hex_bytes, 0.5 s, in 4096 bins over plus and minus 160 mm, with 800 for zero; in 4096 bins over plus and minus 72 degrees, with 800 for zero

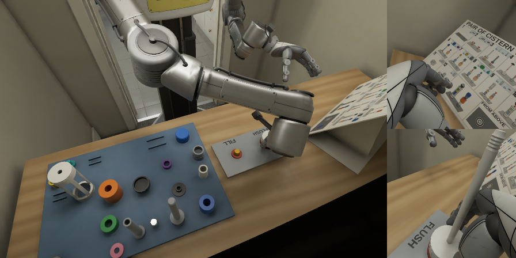R 242 559 389, -17 94 28, 83 -2 56, 61, tips 12 12 134, 25 89 136, 7 90 135, -11 43 71. L 377 468 602, 23 46 -86, -96 0 -26, 104, tips 9 10 133, 25 -112 135, 6 -113 135, -11 -113 131. Base. Camera 600, -3 79 61, 100 3 0

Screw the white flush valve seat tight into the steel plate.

8097F88028168017CA6918008008008008008008008008008008008008028077FC800800800000800800800800800800800800800800800800800800800
